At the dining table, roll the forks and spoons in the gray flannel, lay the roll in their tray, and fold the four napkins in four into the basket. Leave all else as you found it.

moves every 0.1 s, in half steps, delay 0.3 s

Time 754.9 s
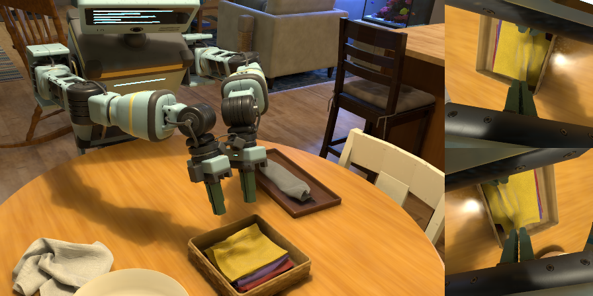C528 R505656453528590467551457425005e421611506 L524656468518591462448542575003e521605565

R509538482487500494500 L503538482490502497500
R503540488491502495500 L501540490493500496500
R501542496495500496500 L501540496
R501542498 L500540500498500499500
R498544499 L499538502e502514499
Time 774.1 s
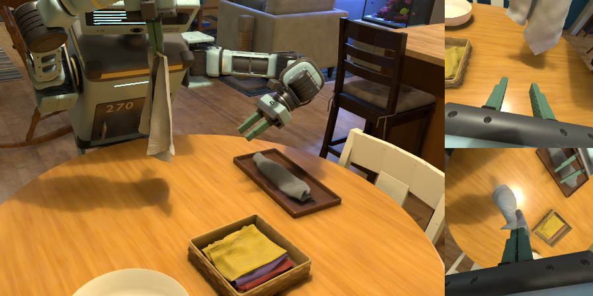C528 R465578507512599503599488500002e395567513 L520640526424557469462500592040e563617620

R499500496494466500500 L481494493493500519500
R500500494496468501500e503498505 L481494493493500519500e497534497
R502500494495468503500 L481496493493500517500e497534495
R501500496493468502500 L481496493494500515500e497532497
R501502498496466501500e501496502 L479494492494500513500e495528495
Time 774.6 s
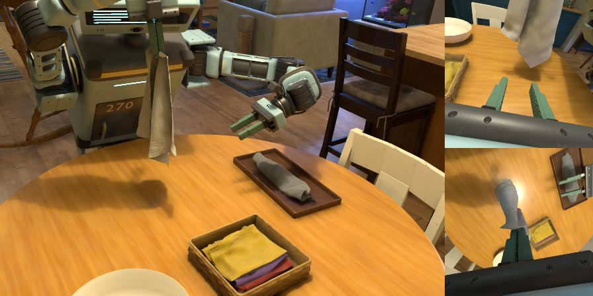C528 R465578505511599501595489531002e396567513 L514638524416541465462500592040e563622620

R501502496496466501500 L479498494494500513500e495530495
R502500494496468501500 L479496492494500513500e495526496
R501500496495468503500e503498503 L481498493496500513500e493528494
R501502496495466503500 L479498492496500513500e493528490
R501502496496466501500e501498502 L479498492495500511500e492530492
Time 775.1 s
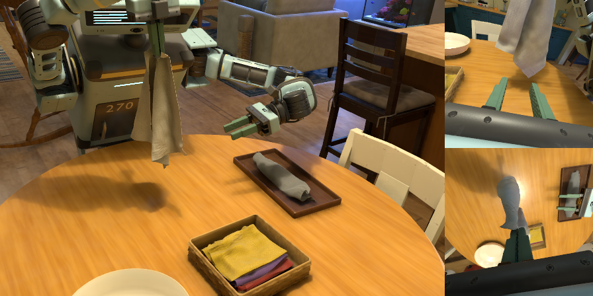C528 R466578504509600499581493558002e396566515 L509637522411527463462500592040e562631619

R501500496496468501500 L480496490495500511500e490532491
R501500496496470501500 L479498492495500511500
R503500497496472501500 L481498493495500511500
R501502496498476501500e501498504 L485498494497500510500e489526495
R501500498498482501500 L489498495498500508500e490526493
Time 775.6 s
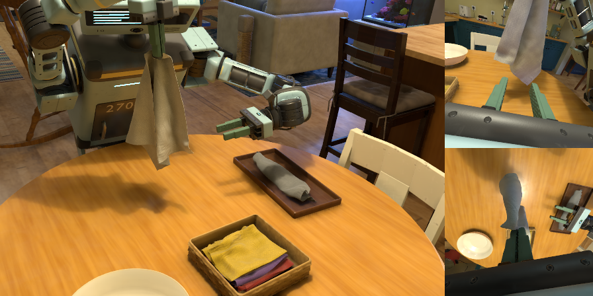C528 R466579503508600498560497580002e397565515 L504636520409515462462500592040e560639616

R500500500498488501500 L490500497e493520496
hold
R500500500500498500500 L498500499499500502500
hold
hold
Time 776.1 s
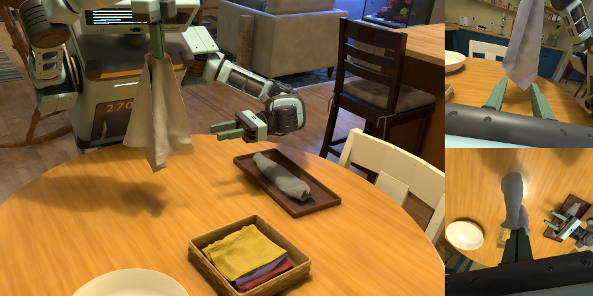C528 R466579502508600497543499590002e397565515 L500636518408507462462500592040e558645615

hold
hold
hold
hold
hold
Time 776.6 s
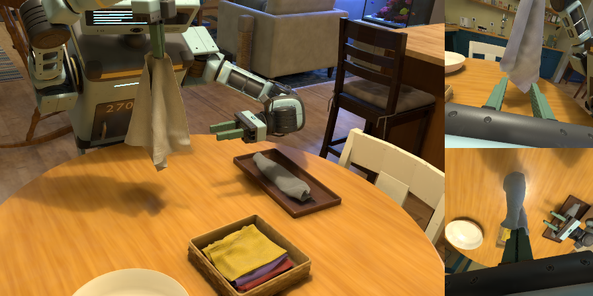C528 R466579502508600497542499591002e397565516 L500636518408507462462500592040e558645615

hold
hold
hold
hold
hold
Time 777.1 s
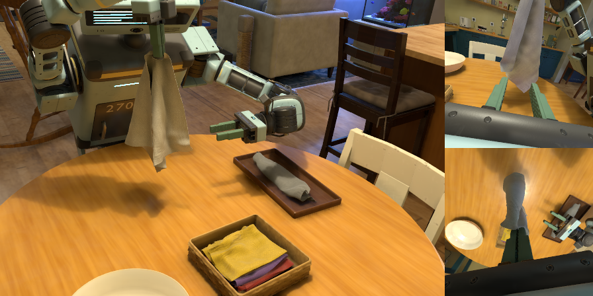C528 R466579502508600497542499591002e397565515 L500636518408507462462500592040e558645615

hold
hold
hold
hold
hold
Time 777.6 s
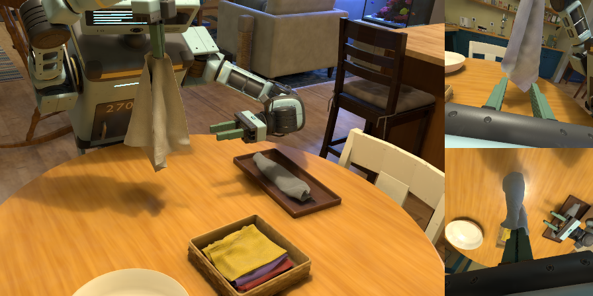C528 R466579502508600497542499591002e397565515 L500636518408507462462500592040e558645615

hold
hold
hold
L499498487501502498500e493502481
L497496474502504494500e484506460
L492496462502508492500e481498449
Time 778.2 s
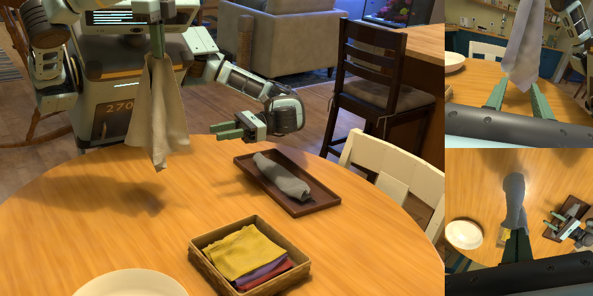C528 R466579502508600497542499591002e397565515 L500636518408507462462500592040e558645615

L487498457502508492500
L479500457503508490500
L471502461505508491500
L468502464502508492500
L465504467502508494500
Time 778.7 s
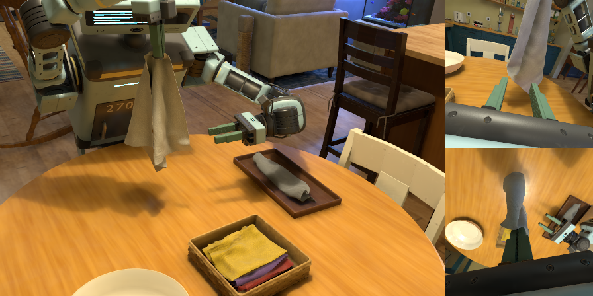C528 R466579502508600497542499591002e397565515 L498635511406511466466500594040e554645604

L460506472502504494500
L458508478501502496500e483492472
L461508485e488496482
L465506490
L472506494
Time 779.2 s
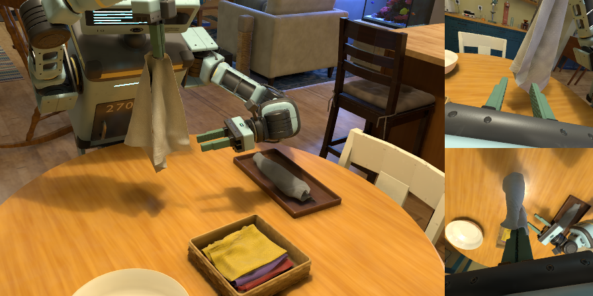C528 R466579502508600497542499591002e397565515 L489636502405518473473500596040e548642591

L482504497
L490502499
hold
L500500500
hold
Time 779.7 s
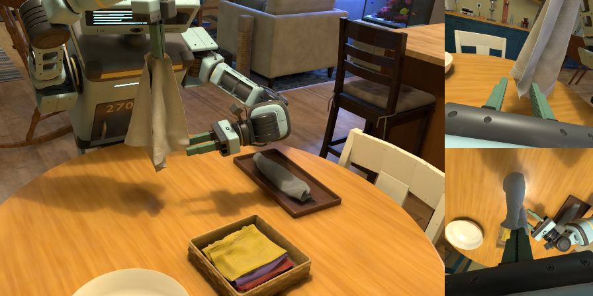C528 R466579502508600497542499591002e397565515 L481638499405519474473500596040e545642588

L500500500500500500495
hold
L500500500500500500495
L500500500500500500495
hold
L500500500500500500495
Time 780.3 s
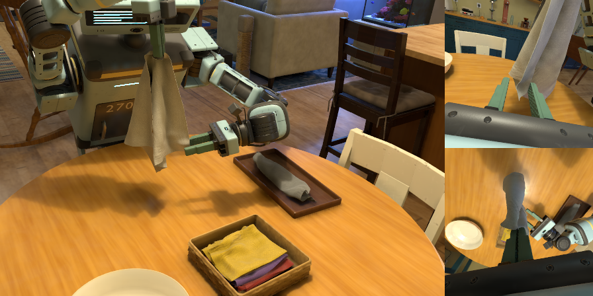C528 R466579502508600497542499591002e397565515 L481638499405519474473500596035e545642588

L500500500500500500495
hold
L500500500500500500495
hold
L500500500500500500495
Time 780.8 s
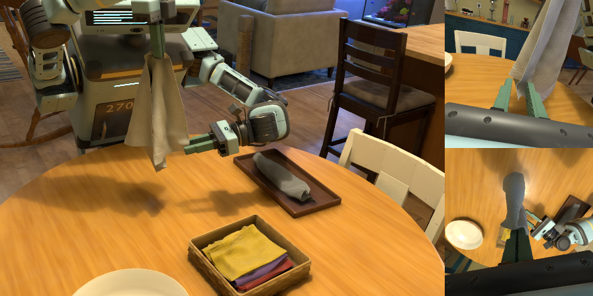C528 R466579502508600497542499591002e397565515 L481638499405519474473500596025e545642588

hold
L500500500500500500495
hold
L500500500500500500497
hold
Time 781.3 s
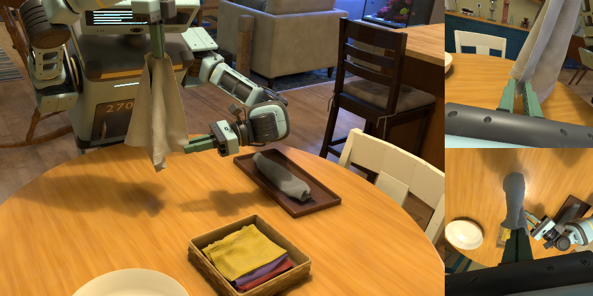C528 R466579502508600497542499591002e397565515 L481638499405519474473500596010e545642588

L500500500500500500497
hold
hold
hold
hold
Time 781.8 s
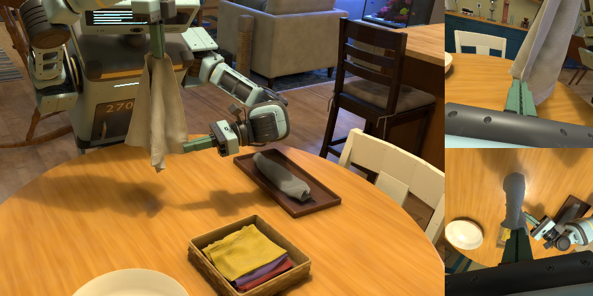C528 R466579502508600497542499591002e397565515 L481638499405519474473500596002e545642588

L500500500500500500504
L501498502
R497504497498504499500 L507492506502498492500
R494506492498508499500 L514484510505496483500
R491510489496512499500 L520476516507494475500
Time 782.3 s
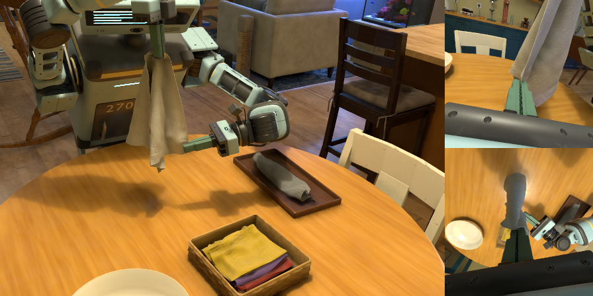C528 R466579502508600497542499591002e397565515 L481638499405519474473500596002e545642588

R491514489497514497500 L526474520510492472500
R488516490497514497500 L526472520511492468500e524432519
R488516490496514499500 L524472519511492468500e518424511
R489518489496516499500 L524470519511494468500
R491518489497514497500 L524470519511494468500
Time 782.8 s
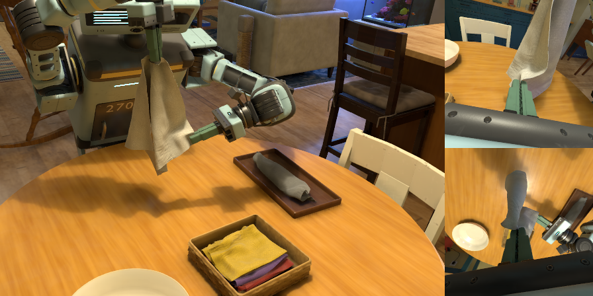C528 R464581500509599493550501586002e394566514 L485632503412538471468499595002e550633591

R491520489497514497500 L522468519511494468500
R488522490497514497500 L520468518513492468500
R490522491497514497500 L520470518512492470500
R490520491499514498500 L520470518511494470500
R493520490499514498500e481502495 L520470518509494467500
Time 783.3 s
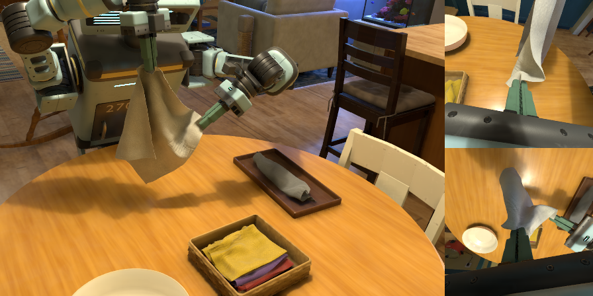C528 R462587497510599489562503579002e388568511 L492624508430565471462500593002e552615593

R491520489497512497500 L518470516505492466500
R490520491497512497500 L517470515501492467500
R490522491497514497500 L517470515499492466500e487448509
R491522489497514497500 L519470514499492466500e485446510
R490522491499512498500 L517472513498492468500e483450508
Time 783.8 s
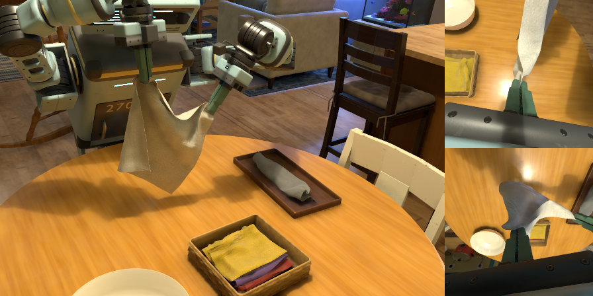C528 R459592495511598485570503571002e383569508 L497617512451583473457503590002e550599593

R490520491499514498500 L517474515501490467500
R491522489497514495500 L517474513503490468500
R491522489497512495500 L515474513505490468500
R491522489499512496500 L515476513506490471500
R492518492499512496500 L514480510508490473500
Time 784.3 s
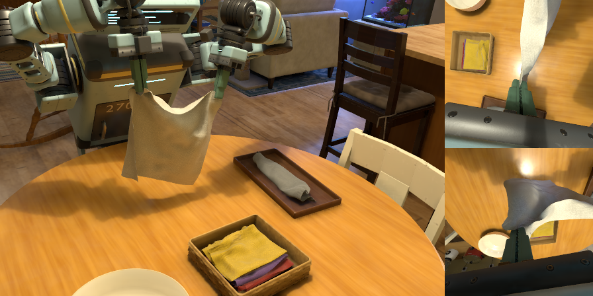C528 R456598492511598481579503561002e378571506 L502608516483594471453519586002e546586595

R493516494499510498500 L512484508506492477500
R495512495499508498500e494514490 L507490506505494483500
R497508495499506498500e497516489 L505492504503496488500
R499504498 L503496503502498494500
hold
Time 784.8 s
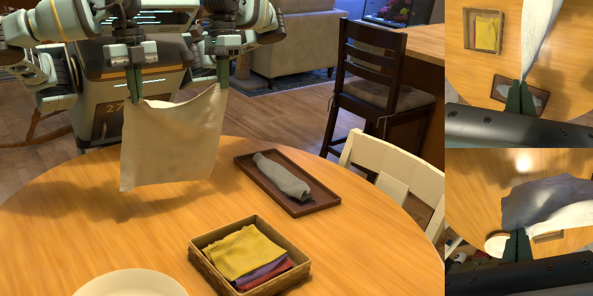C528 R454603490513597478585501552002e374574504 L505603519509597476451525584002e539577594

hold
hold
hold
hold
hold
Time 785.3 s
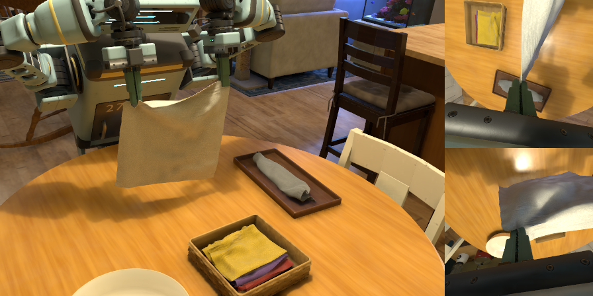C528 R454604489513597478586500551002e373576503 L506602520513596477451526583002e537575594

hold
hold
hold
hold
hold
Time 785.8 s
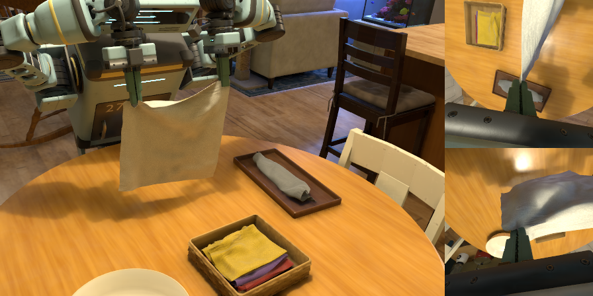C528 R454604489513597478586500551002e373576503 L506602519513597477451526583002e537575594

hold
hold
hold
hold
hold
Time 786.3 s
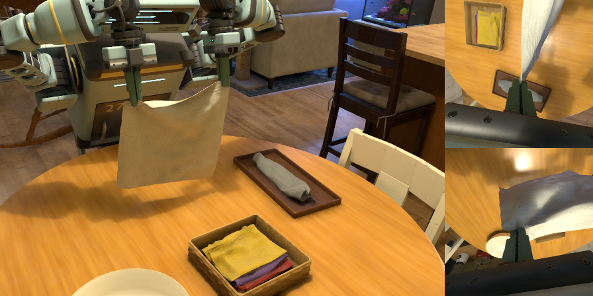C528 R454604489513597478586500551002e373576503 L506602519513597477451526583002e537575594

hold
hold
hold
R504510493498500499500 L505504491499500498500
R508522486497500497500 L509508482497500497500
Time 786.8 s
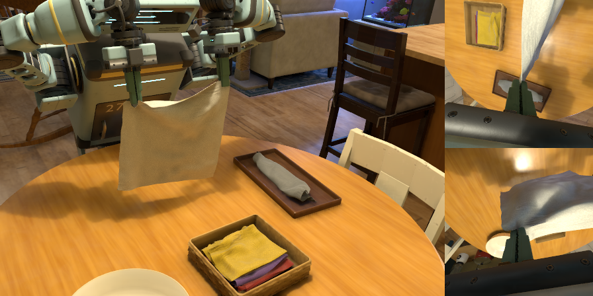C528 R454604489513597478586500551002e373576503 L506602519513597477451526583002e537575594

R510532478495500496500 L514512473495500496500
R511538476493502496500 L516514471493500496500
R513540477493502496500 L516518473493500496500e501506496
R512538480495500496500 L515520475493500496500e502506499
R509534482495500496500 L514518479495498496500
R508530486495500496500 L511518482494500498500
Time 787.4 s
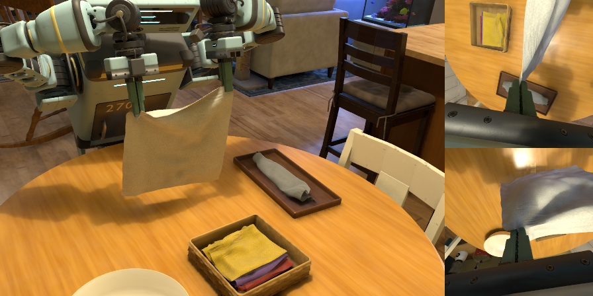C528 R456610485515595474586500550002e373579501 L508604515515595474452530582002e537577592

R505524489 L506514485496500499500
R504516493498500499500 L505512491
R503510497 L503506497498500499500
hold
hold
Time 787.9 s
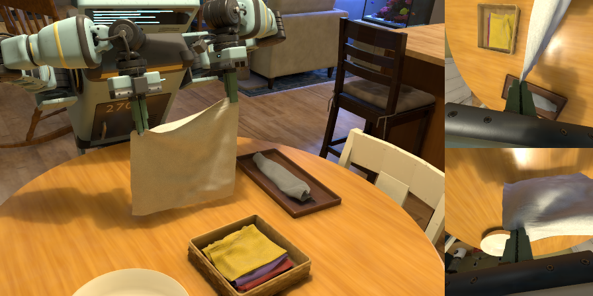C528 R458619481518594470586500550002e373584499 L512609509518594469453535581002e538579591

R500498500 L498500499
hold
hold
hold
hold
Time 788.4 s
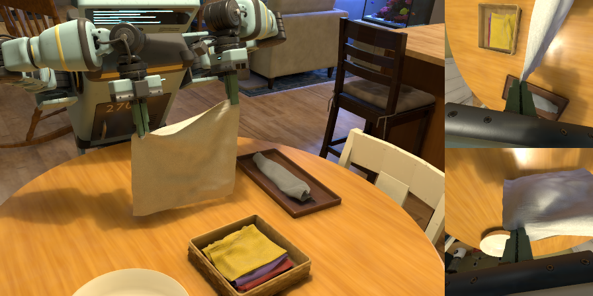C528 R459620481518594470586500550002e373584498 L512610509518593469453536580002e538579591

hold
hold
hold
hold
hold
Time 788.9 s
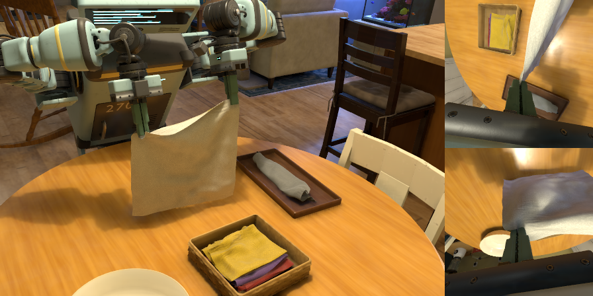C528 R459620481518594470586500550002e373584498 L512610509518593469453536580002e538579591

hold
hold
hold
hold
hold
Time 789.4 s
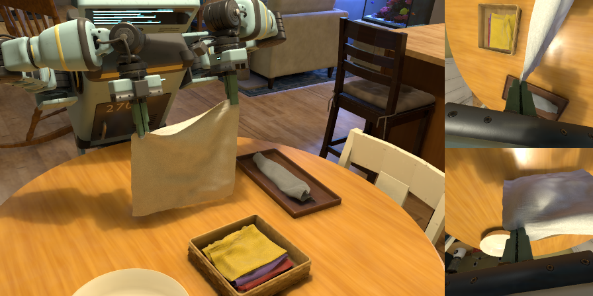C528 R459620481518594470586500550002e373584498 L512610509518593469453536580002e538579591

R506500487 L498500508
R512502479e510498501 L494502513
R511514482 L491514518
R507526491 L488528521
R497540503 L488540520
R490546514 L489544518502500501500
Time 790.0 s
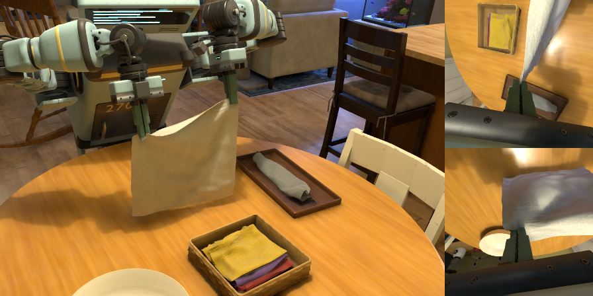C528 R460620478518594470586500550002e374584498 L511610510518593469453536580002e539579592

R485546523504500501500 L485544523504500501500e510510507
R483540531505500504500 L483540531506500502500
R480536536505500504500e484506498 L482536536505500504500
R479534538505500504500e482504499 L480534536505500504500
R479534538506500502500e482510497 L479534538505500504500
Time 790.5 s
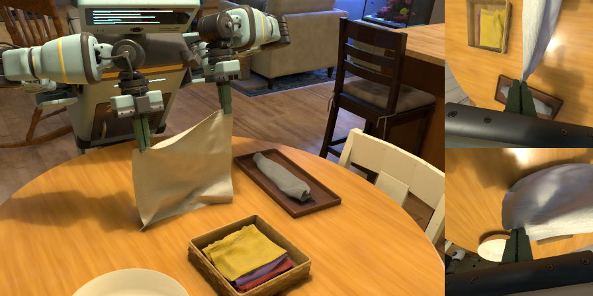C528 R459630480518594470586500550002e372589496 L508620516518594470453535581002e543582594

R477534537505500504500e485514496 L479534538506500502500
R477532537505500504500e486508498 L480532536505500504500
R479534538505500504500 L479534538505500504500
R479532538507500504500 L479534538507500504500
R479532538507500504500 L477532537507500504500
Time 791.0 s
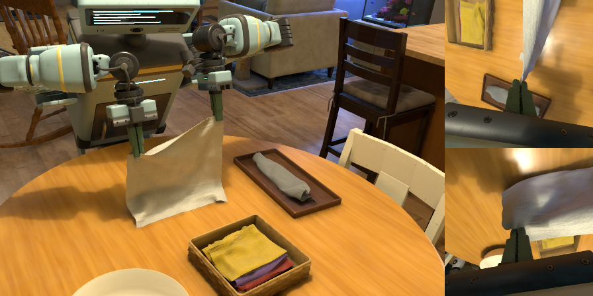C528 R454639489516595474586500550002e368591496 L503628524515595473452531582002e546585596

R477532537507500504500 L477532537507500504500
R477532537507500504500 L479532540505500504500
R477530539507500504500 L479534540505500504500e503504503
R479530540505500504500 L479534538507500504500
R479530540507500504500 L479532538507500504500
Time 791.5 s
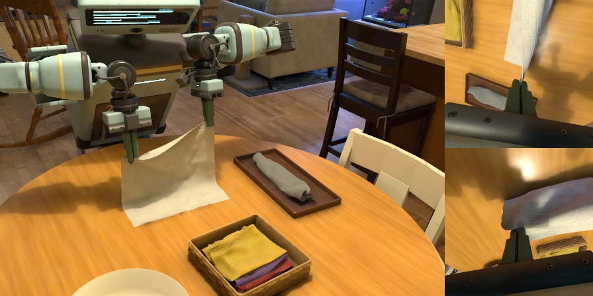C528 R447648500512597480586500550002e365594495 L496638535512597479451524584002e548588597

R477532539509500505500e494504500 L479532540507500504500
R476530541509500505500e494502500 L476530541509500505500
R477528539507500504500e496508499 L476530541509500505500
R480530536507500504500e499516496 L480532534509500505500
R484534529509500505500e501516496 L484538527509500505500
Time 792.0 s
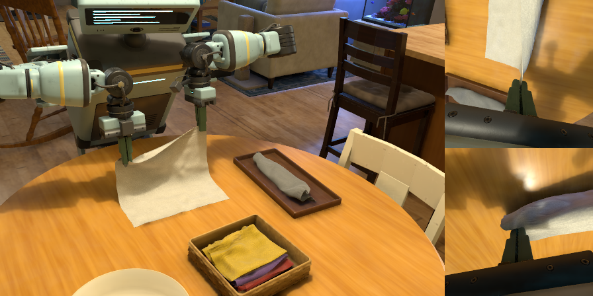C528 R441656510508599486586500551002e363597494 L490647546508598485450518585002e549590598

R492530514509500505500e504520495 L492538512509500505500
R498528501509500507500e505516495 L501534498509500505500
R504520495507500504500e507514496 L505524491507500504500
R504514495505500504500e503508497 L507518491505500504500
Re502504499 L504508493
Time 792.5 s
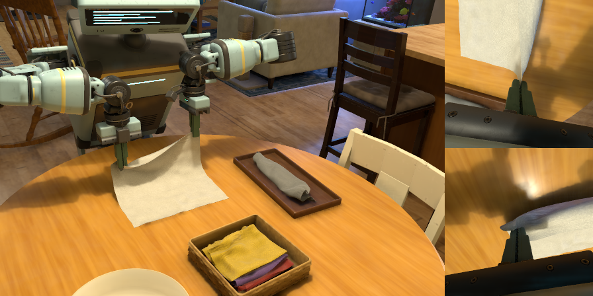C528 R437664519504600493586500551002e363600493 L486656554504600493450508586002e550594596

R500504500
hold
hold
hold
hold
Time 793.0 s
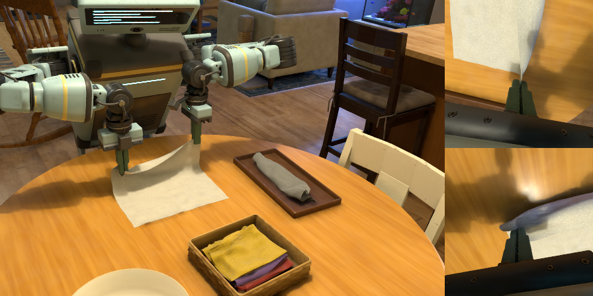C528 R437668518502600497586500551002e364602493 L487660552502600497450504586002e550597595

R505500489 L505500491504500501500
R508502479502500501500 L510502478505498504500
R512504470504498501500 L515506467507498504500
R516504465 L517508463509498505500
R517504463501498502500 L517510461510498507500
R517504461501498502500 L518510459509498507500
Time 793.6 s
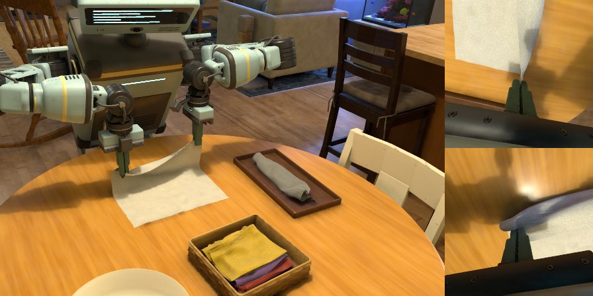C528 R438668515501600498586500551002e364603493 L488660549500600499449501586002e550598595

R517506461502498501500e511502499 L518510459509498505500
R517506461e513502499 L518512459509498505500
R517506461502500501500e513504499 L518514459509498505500e488512478
R517508461e515506498 L517516461510500507500e486514477
R517508461500498500500 L517514461509500507500e486512477
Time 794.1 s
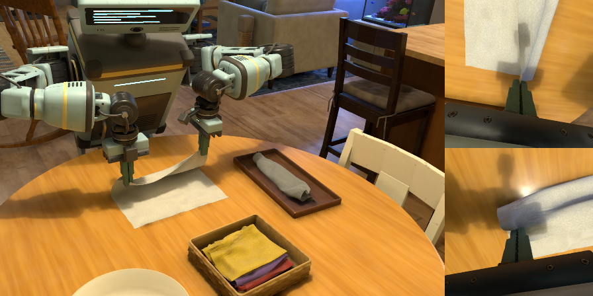C528 R443669505500600500585500552002e367605492 L493663538495600508448490585002e549603590

R517512463500498500500 L517518461509498505500
R516512465 L517520461511498505500
R516512465502500501500 L517522463510500507500
R515514467 L516524465510500507500
R515518469 L515524467511500505500
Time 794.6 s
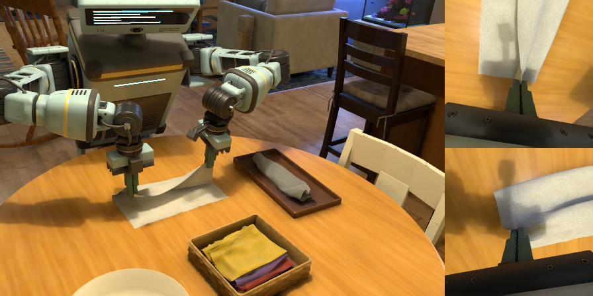C528 R447672495499600502585500553002e370606492 L498668528490598517447480583002e545607584

R512518470500500500500 L513528468513500506500
R511520474 L512528472510500507500
R510520480 L511528476510500507500
R507518483 L507526481509500505500
R505516489 L504520487507500504500
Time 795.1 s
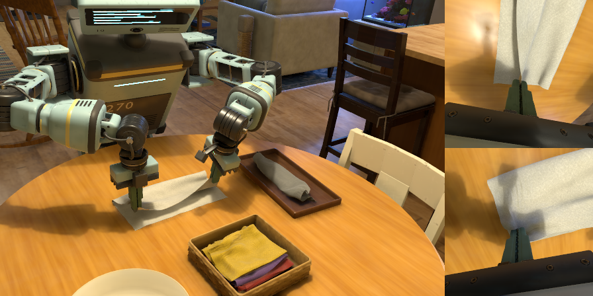C528 R451676487499600503585500553002e375610491 L502674520484595527449469580002e538614576

R504512493 L504516493505500504500
R503506497 L503508497
R501502498
hold
R500500500502500501500 L500500500
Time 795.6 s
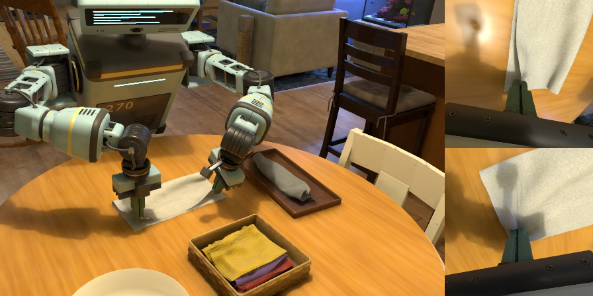C528 R453681483499600503585500553002e377613491 L504680515479591535451460577002e533619571

hold
hold
R502502494500498500500e504492501 L498500499504498501500
R503504488500496500500e504496501 L496502499506496500500
R502506486500494500500 L494506498508494500500
R501510488500494500500 L494508500508494502500
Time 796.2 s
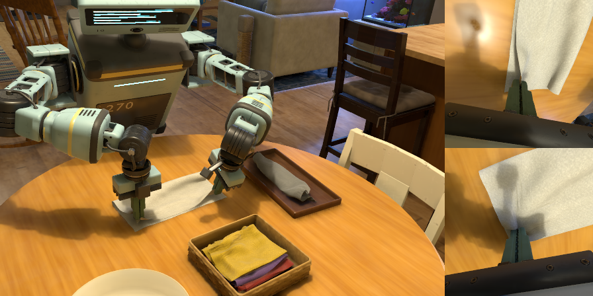C528 R453681483498600504584499554002e378613491 L504680515479592535451460577002e532620571

R501510490 L496506501506496502500
R502508494500498500500 L498504501504498501500
hold
R500502500 L498500499502500501500
hold
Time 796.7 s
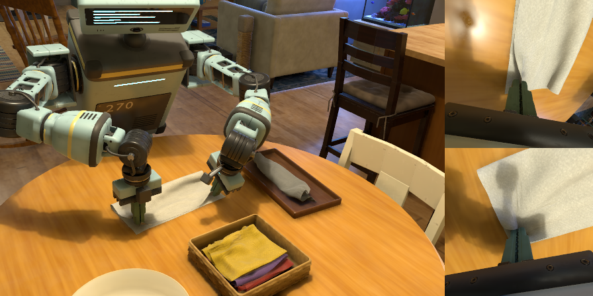C528 R453683480498600504582499557002e379614491 L503681515477589539448455572002e529621569

hold
hold
R500500500500500500524 L502500501500500500522
hold
L500500500
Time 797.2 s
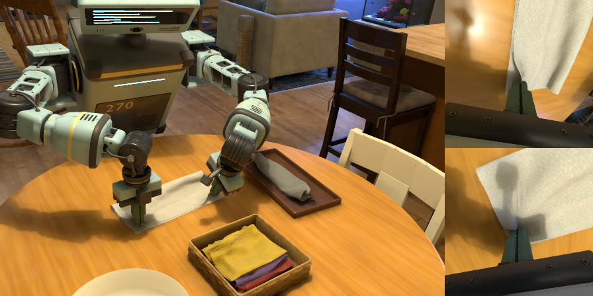C528 R453683480498600504582499558002e379614491 L502682515476588540448453572002e529622568

hold
hold
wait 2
R500488500 L504492493
R500476500 L509482484
R500466500498504499500 L511472482496504501500
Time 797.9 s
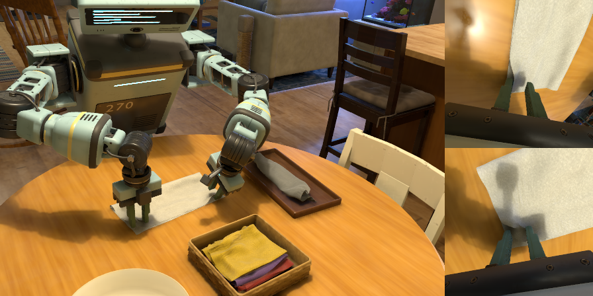C528 R453683480498600504582499558026e379614491 L502682515476588540448453572024e529622568

R501462502498512499500 L510466486490510499500e501474498
R503460505500520500500 L508466492485518500500e512466510
R504464509500524500500 L507468498481522501500
R506472510498524499500 L506474500482522499500
R505478512498520501500 L506478500484518500500
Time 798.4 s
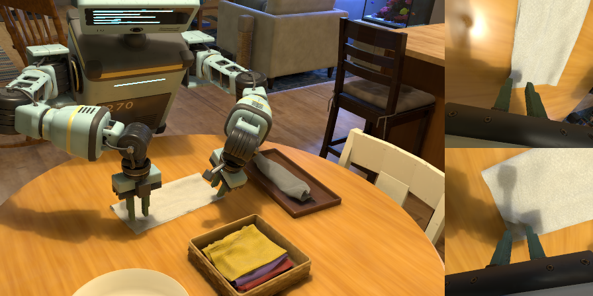C528 R454678480499600503583500556026e378611491 L504677512477589539450455574024e527619567

R506486510499516502500 L504484499487514501500
R504490507500510500500e502488501 L504488499492510500500
R503494505e499492504 L502494501496506501500
R501498502500502500500e499494502 L500498500
R500502500
